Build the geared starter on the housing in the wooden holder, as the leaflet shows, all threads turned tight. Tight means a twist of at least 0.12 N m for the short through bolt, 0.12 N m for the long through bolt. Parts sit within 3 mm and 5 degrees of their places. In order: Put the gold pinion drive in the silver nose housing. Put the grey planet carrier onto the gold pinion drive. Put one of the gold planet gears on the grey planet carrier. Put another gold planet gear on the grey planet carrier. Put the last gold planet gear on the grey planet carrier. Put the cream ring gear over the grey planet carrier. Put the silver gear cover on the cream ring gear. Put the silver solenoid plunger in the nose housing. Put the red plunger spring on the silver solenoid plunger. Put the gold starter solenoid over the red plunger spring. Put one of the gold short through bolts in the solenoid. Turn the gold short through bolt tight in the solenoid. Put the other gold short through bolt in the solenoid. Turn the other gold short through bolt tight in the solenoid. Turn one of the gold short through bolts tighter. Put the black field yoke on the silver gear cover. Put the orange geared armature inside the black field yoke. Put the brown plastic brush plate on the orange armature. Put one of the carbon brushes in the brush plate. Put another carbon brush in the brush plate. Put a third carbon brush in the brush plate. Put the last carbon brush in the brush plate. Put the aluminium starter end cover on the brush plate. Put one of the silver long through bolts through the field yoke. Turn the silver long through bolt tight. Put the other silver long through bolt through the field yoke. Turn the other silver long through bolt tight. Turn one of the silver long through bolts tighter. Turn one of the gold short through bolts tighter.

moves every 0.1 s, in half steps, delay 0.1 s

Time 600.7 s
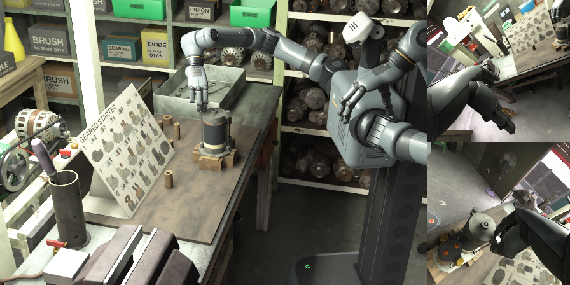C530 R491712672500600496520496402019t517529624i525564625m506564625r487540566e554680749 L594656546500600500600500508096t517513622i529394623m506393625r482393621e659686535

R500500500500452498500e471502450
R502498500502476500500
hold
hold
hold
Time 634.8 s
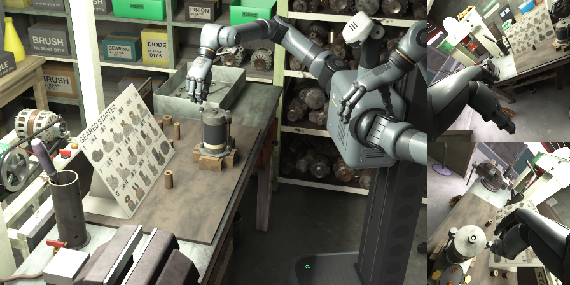C530 R491705671498600497455496411020t517529624i525565624m506565625r487540566e564672756 L594656546500600500600500508096t517513622i529394623m506393625r482393621e659686535

R500504502500430500500
R498506502500432500500
R498506502502432500500e457512448
R500508500502434500500
R500512500502444500500
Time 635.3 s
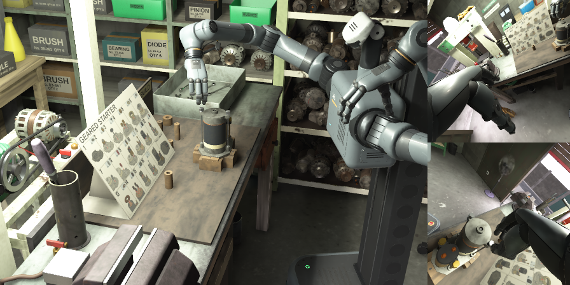C530 R490705672501600496517496402020t517529624i525565624m506565625r487540566e553677746 L594655546500600500600500508096t517513622i529394623m506393625r482393621e659686535

R500518500500458500500
R500514502500476500500
hold
hold
R500498500
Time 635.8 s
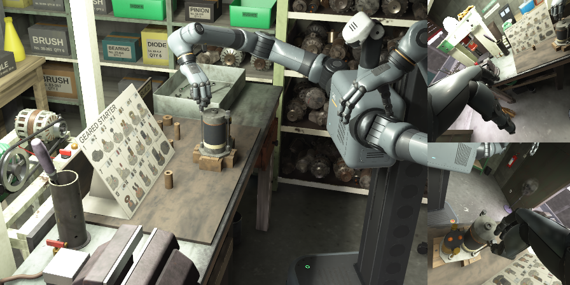C530 R490708672503600496548496413020t517529624i525565624m506565625r487540566e547680738 L594656546500600500600500508096t517513622i529394623m506393625r482393621e659685535

hold
hold
hold
R500508500500496500500
R500516502500492500500
R500522502
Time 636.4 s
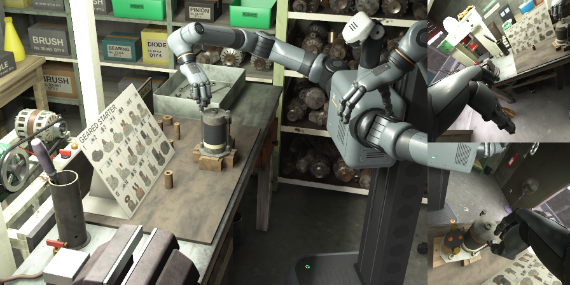C530 R490709672503600497549496413020t517529624i525565624m506565625r487540566e547680737 L594656546500600500600500508096t517513622i529394623m506393625r482393621e659685535

R500520500
R500512500
hold
hold
Rt500503500i500498500m500497500
Rt500505500i500496500m500495500
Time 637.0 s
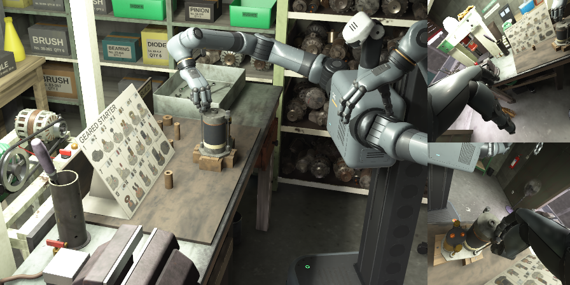C530 R490713672503600497551496414020t517529624i525565624m506565625r487540566e547682738 L594656546500600500600500508096t517513622i529394623m506393625r482393621e659685535

Rm500495500
Rt500504500i500496500m500495500
Rt500504500i500496500m500499500
Rt500504500i500496500m500500499
Rt500499500i500495500
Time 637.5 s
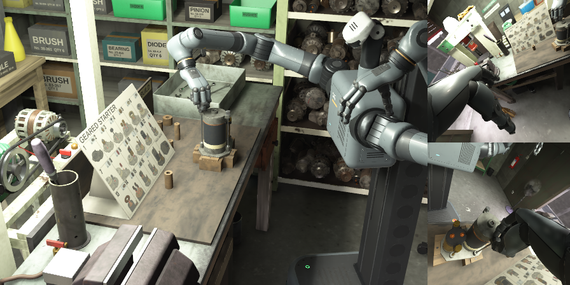C530 R490713672503600497551496414010t517534624i525560625m506560625r487540566e547682738 L594656546500600500600500508096t517513622i529394623m506393625r482393621e659685535

Rt501508498i500496499m500494498r500500499
Rt502515494i499493497m500490496r500500497
Rt502519493i499492496m500489496
Rr500500497
Ri499491497m500490496r500500497
Rr500500497
Rr500500497
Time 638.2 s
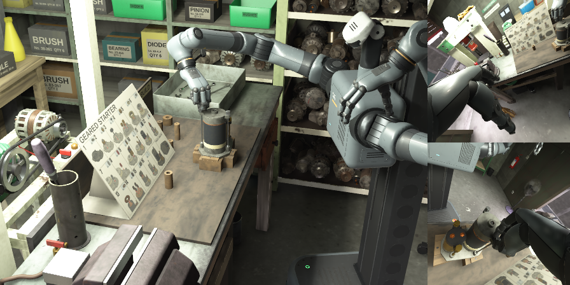C530 R490713672503600497551496414005t517537623i524558624m506559624r487540561e547682738 L594656546500600500600500508096t517513622i529394623m506393625r482393621e659685535

R500500502500502500500
R500500500500512500500r500501497
R500498500500524500500e514490523
R500498500500540500500
R502498500500552500500r500501498
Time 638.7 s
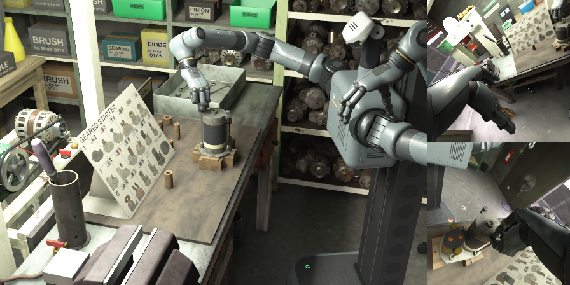C530 R490713672502600497540496408005t516537623i524557624m506559624r487541558e548681740 L594656546500600500600500508096t517513622i529394623m506393625r482393621e659686535

R502498500500558502500
R500498500500560500500t504520492i499491496m500490495r500501499e541480546
R500498500498560500500t506522491i499491496m500488495
R500498498498560500500t508524490i499490496m500486494r500501500
R498498498500560500500t510525489
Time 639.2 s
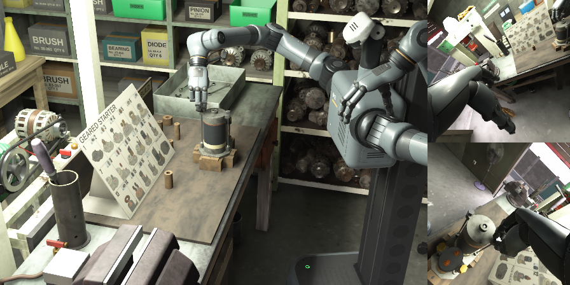C530 R491713672500600496487496401004t511537623i524555623m506559625r486542556e558677753 L595655546500600500600500508096t517513622i529394623m506393625r482393621e659686535

R498498498500560500500i499492497m500485493
R496496498500560502500t513525489
R496496498500558500500e525476512
R496496500500554500500t514526489i500495498m500484492
R494498501500546500500t506525489m500481491
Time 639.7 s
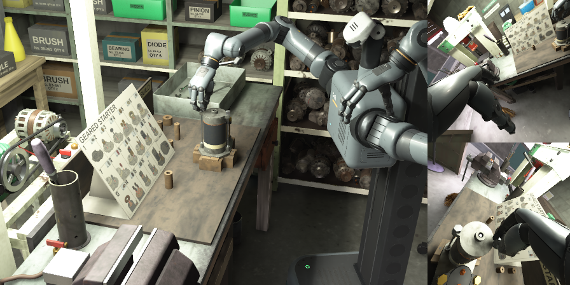C530 R492713671498600497439496421000t517538622i524549622m506561626r486543556e566673759 L595655546500600500600500508096t517513622i529394623m506393625r482393621e659685535

R494498503500528502500
R492500505t504523490i500496498m500481491
R493500509502502500500t501522490i499493497m500483492
R495500509
R495500511 L496500504
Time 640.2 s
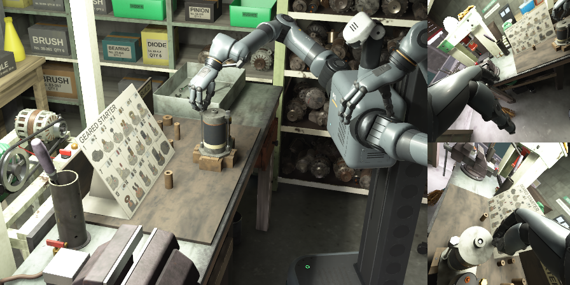C530 R492712670497600497427496432000t520541622i524552623m506560626r486543556e568671759 L595656546500600500600500508096t517513622i529394623m506393625r482393621e659685535

Rm500484492
Rt500514495i500497499m500489494r500499502
Rt498499499i501506501m500498497r500497506
Rt497489501i501511501m500504498r500499506
R493502509t497487502i501511502m500504499r500498507
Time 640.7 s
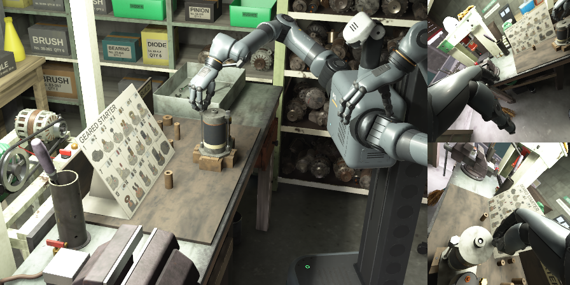C530 R492712670497600497427496432002t520541622i524555623m506562626r487541560e568671759 L594656546500600500600500508096t517513622i529394623m506393625r482393621e659686535

R495502507t496486502m500503499r500500506 L500498502
Rr500499504
Rt499498500i500501500
R500498498t500501500
R500486498t500502500 L502500500
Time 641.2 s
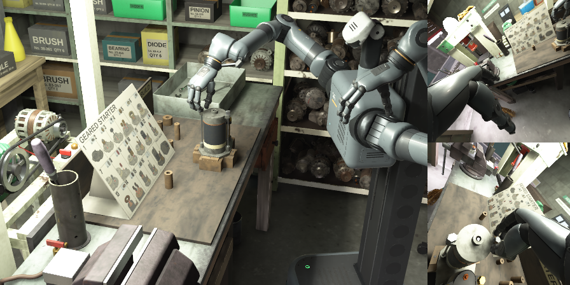C530 R491712671497600497427496432022t516527624i525564625m506565624r487540567e568671759 L594656546500600500600500508096t517513622i529394623m506393625r482393621e659686535

R500474500
R500480500
R500492500
L498500500
R500500502
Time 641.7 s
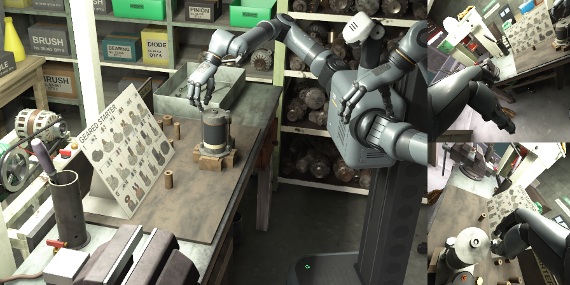C530 R491709671497600497427496432020t517529624i525565625m506565624r487540567e568670759 L594656546500600500600500508096t517513622i529394623m506393625r482393621e659686535

hold
hold
R500500500500480500500
R498500500500460500500
R498502502500446500500
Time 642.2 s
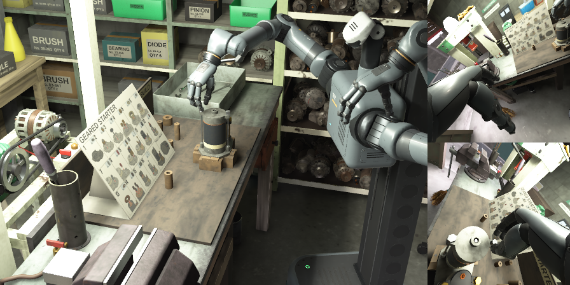C530 R491709671497600497434496425020t517529624i525565625m506565624r487540567e567670759 L594656546500600500600500508096t517513622i529394623m506393625r482393621e659686535

R498502502500436500500
R498502502500432500500e468516477
R498502500500432500500
R498502500502432500500
R498504502502432500500
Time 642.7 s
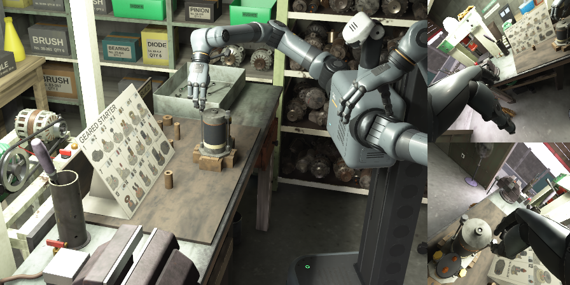C530 R491709672500600496487496401020t517529624i525565625m506565624r487540567e560675754 L594656546500600500600500508096t517513622i529394623m506393625r482393621e659686535

R498506502500432500500e457516450
R498508502500436500500
R498510500500454500500
R498516500502472500500
R500512502
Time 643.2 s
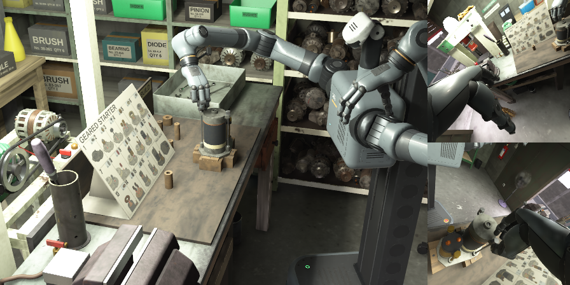C530 R490711672502600496539496408020t517529624i525565625m506565624r487540567e550680742 L594656546500600500600500508096t517513622i529394623m506393625r482393621e659686535

R500504502500496500500
hold
hold
Rt500503500i500497500m500498501
R500502500t500506500i500495500m500496501
Ri499495500m500495500
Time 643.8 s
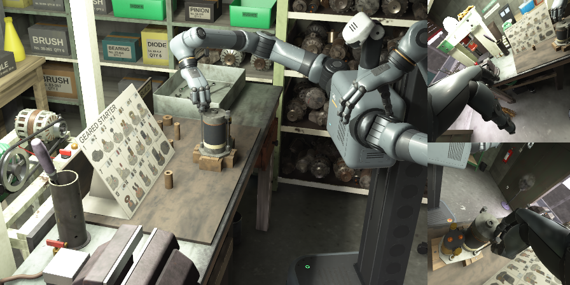C530 R490713672502600497542496409018t517530624i525563625m506564625r487540567e548681740 L594656546500600500600500508096t517513622i529394623m506393625r482393621e659686535

Rt500505500i499494500m500494500
Rt500505500i499494500m500494500
R500500502500502500500t500505500i500499500m500500499
R500500502500512500500t501506498i500496498m500497498
R500500502500524500500t502516494i499491497m500492496r500500497
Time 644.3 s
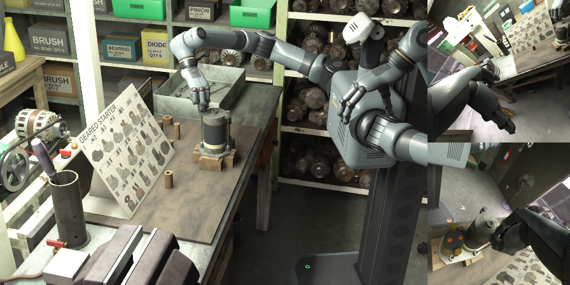C530 R491713672502600497539496408008t516536624i525559625m506560625r487540567e549681742 L594656546500600500600500508096t517513622i529394623m506393625r482393621e659686535

R502498500500540500500t503524489i499486494m500487494
R502498500500554502500t504525489i499485494m500486494r500500497e535484547
R502496500500558502500t504525489i499485494m500487494r500500497
R500496500500558500500r500500497
R500496498498560500500t507526489i499487495m500486493r500500497e539476534
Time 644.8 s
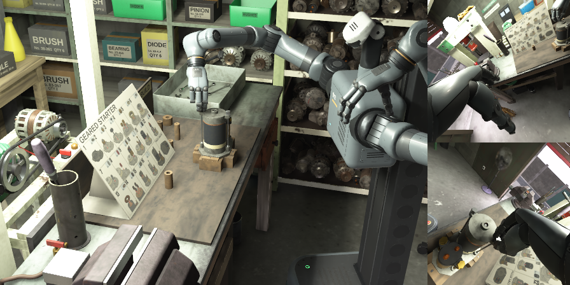C530 R491713672500600497499497400004t513537623i524556624m506559625r487540563e556678751 L594656546500600500600500508096t517513622i529394623m506393625r482393621e659685535

R498496500498560500500t509526489r500500497
R498496500500560502500
R498496498500562502500t513526489i499491496m500484493r500501497
R496496500500562500500
R496496500500558500500t516527488m500484492
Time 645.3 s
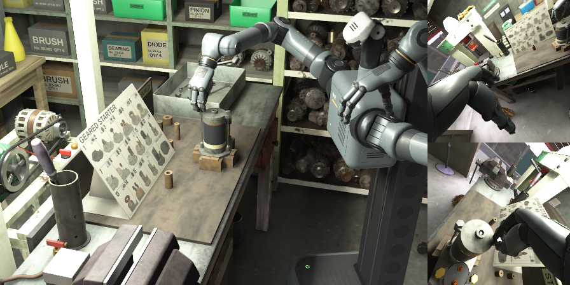C530 R492713671498600497447496415003t509537623i524552623m506560625r487541558e565673758 L594656546500600500600500508096t517513622i529394623m506393625r482393621e659686535

R496496500500554500500r500501499
R494496501500546502500t509525488i499494497m500483491e508482497
R494496503500526502500t505524489i500495498m500481490r500501499
hold
Rt500523490i499492497m500484493r500501500
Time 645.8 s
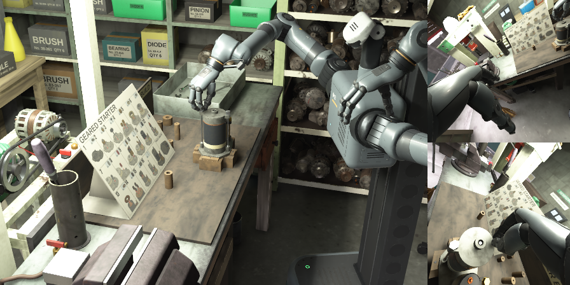C530 R492713670497600497421496439000t521541622i524552623m506560625r487542557e568669759 L594656546500600500600500508096t517513622i529394623m506393625r482393621e659685535

R497498508502502500500
hold
R495498511
Ri499490496m500485492
Rt499514494i500495498m500489494r500499502
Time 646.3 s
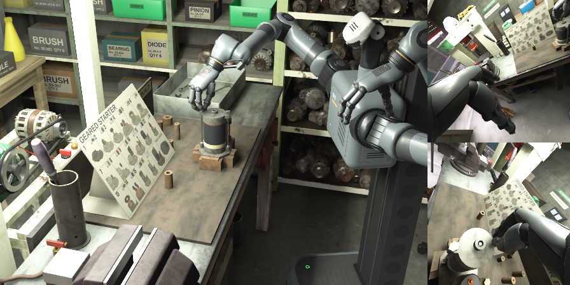C530 R492712670497600498420496440000t521542622i524553623m506559626r486543557e568669758 L594656546500600500600500508096t517513622i529394623m506393625r482393621e659686535

Rt497499499i500505500m500498497r500499505
Rt496489501i501509501m500504499r500497507
R495498509t496487501i501510501m500505499r500498507
R497500508t494486502i501508501r500499505
R498502504500500500500t497491501r500500503
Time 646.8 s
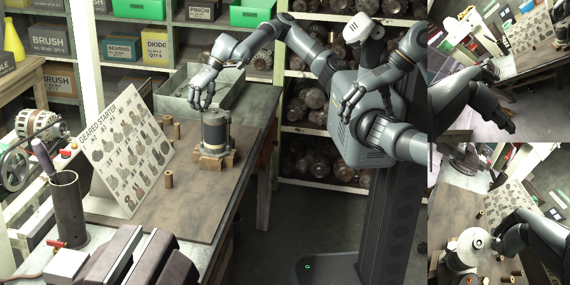C530 R491712671497600498420496440015t518532623i525562624m506564625r487540565e568669759 L594656546500600500600500508096t517513622i529394623m506393625r482393621e659686535

Rt499498500
R500498498t501501500
R502486498t501502500 L502500498
R500474498t501502500 L502500500
R500478500t500501500
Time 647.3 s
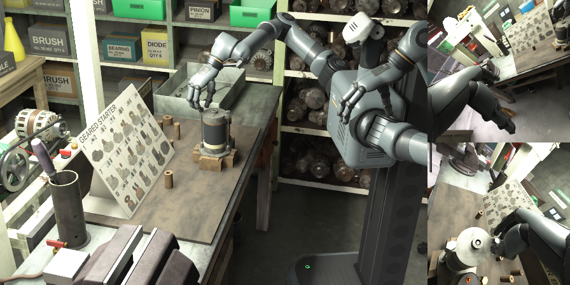C530 R491711671497600498420496440021t517528624i525565625m506565625r487540567e568669759 L594656546500600500600500508096t517513622i529394623m506393625r482393621e659686535

hold
R500500502
L498498502
hold
L500500500
R500500500500496500500
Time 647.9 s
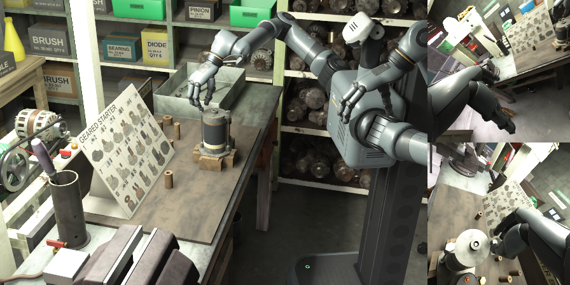C530 R491709671497600498420496440020t517529624i525565625m506565625r487540567e568669758 L594655546500600500600500508096t517513622i529394623m506393625r482393621e659685535

R500500500500482500500
R498500502500466500500
R498502502500450500500
R498502502500440500500
R498502502500436500500
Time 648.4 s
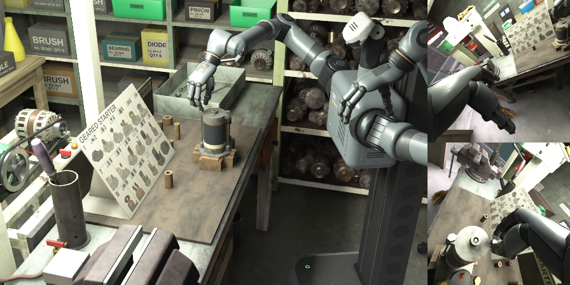C530 R491709671497600497436496424020t517529624i525565625m506565625r487540567e567670758 L594656546500600500600500508096t517513622i529394623m506393625r482393621e659686535

R498502502500436500500
R498502500500436500500e465516473
R498504500500438500500
R498504502502438500500
R498508502502442500500
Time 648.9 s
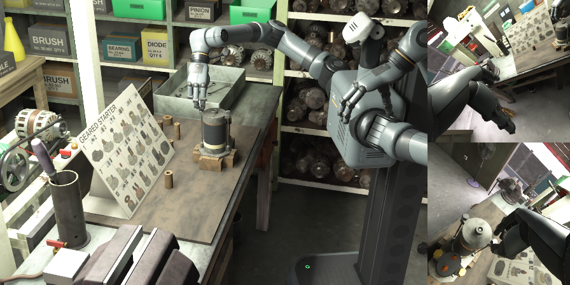C530 R491709672500600496489496401020t517529624i525565625m506565625r487540567e559675753 L594656546500600500600500508096t517513622i529394623m506393625r482393621e659686535

R498512500500458500500
R500516500500476500500
R502510502
hold
R500500500500500500500
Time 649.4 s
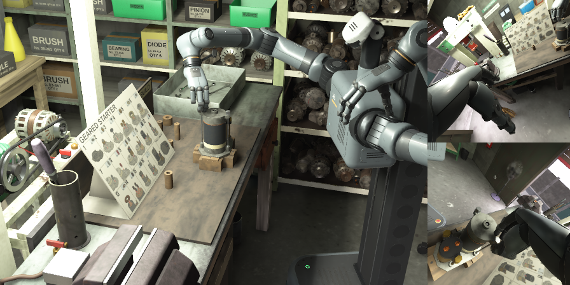C530 R491712672501600496522496402020t517529624i525565625m506565625r487540567e552679747 L594656546500600500600500508096t517513622i529394623m506393625r482393621e659686535

hold
hold
Rt500503500i500498500m500497500
R500502502t500505500i500495500m500495500
Rt500505500m500495500
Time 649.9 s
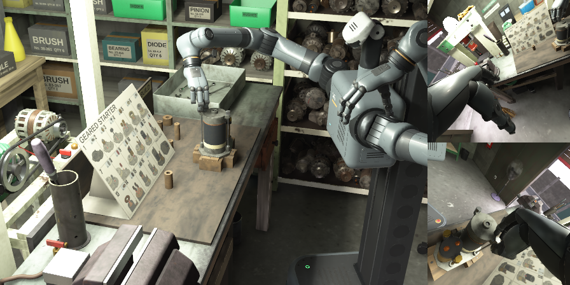C530 R491712672501600496522496403019t517529624i525564625m506565625r487540567e552680746 L594656546500600500600500508096t517513622i529394623m506393625r482393621e659686535

Rt500505500i500495500m500495500
Rt500505500i500495500m500499500
R500500502502502500500t500505500i500499500m500501500
R500500502500512500500t500505498i500497499m500496498e509490509
R500498500500524500500t502513495i499493497m500491496r500500498
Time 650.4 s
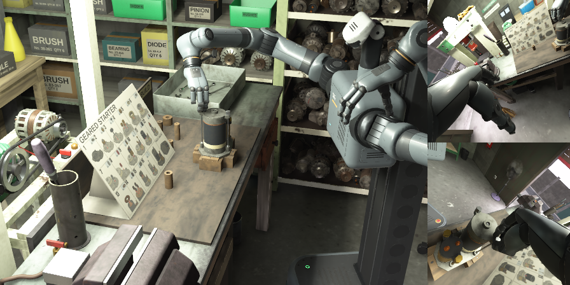C530 R491713672501600497521496402009t517535624i525559625m506561625r487540567e552680747 L594656546500600500600500508096t517513622i529394623m506393625r482393621e659686535

R502498498500540500500t502518493i499490496m500488495r500500497
R502498500500552502500
R502496500498558502500i499491497m500492497r500500497
R502496500498560500500t504519493i499491497m500491496r500500497e539476530
R500496498500560500500t506521491i499490496m500489495
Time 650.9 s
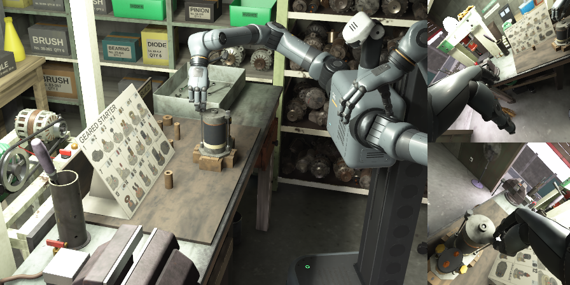C530 R491713672499600497483497401005t514537623i524557624m506559624r487540563e560676754 L594656546500600500600500508096t517513622i529394623m506393625r482393621e659686535

R500498498500560500500t508524490i499490496m500487494r500500497
R498496500498560500500t510525489i499490496
R498496500500560500500t512526489m500486493r500501497
R498496500500560500500i499492497
R496496500500560500500
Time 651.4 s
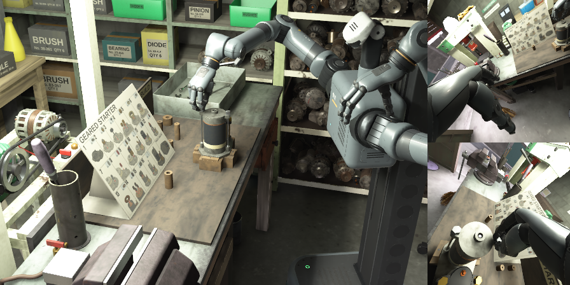C530 R492713671498600497435497424004t510537623i524554623m506560625r487540559e567671759 L595656546500600500600500508096t517513622i529394623m506393625r482393621e659686535

R494498503500554500500m500482492r500501499e501484492
R494498503500546500500
R495498507502528500500t502521491i499493497r500501499
Rt500521490m500484492r500501499
Ri499491496 L499498506
